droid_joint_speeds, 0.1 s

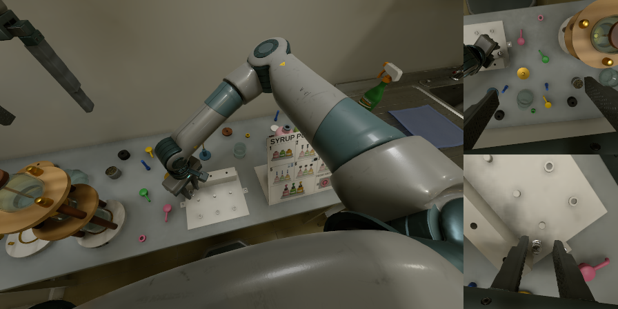R joints 90 2 -116 114 -101 66 -107, 404 69 875, 0 0 -100, -67 74 0, 36. L joints 130 51 -99 118 -57 98 -112, 455 260 1280, 0 0 -100, 0 100 0, 128. Torso joints 775. Base. Head -15 55. Camera 125 -16 1489, 55 -15 -82, -26 -97 0

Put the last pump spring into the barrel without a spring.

[-0.03, 0.01, 0.05, -0.04, 0.02, 0.05, 0.43, 0.72, 0.00, 0.00, 0.00, 0.00, 0.00, 0.00, 0.00, 0.00, 0.000, 0.000, 0.000, 0.00, 0.00, 0.00]
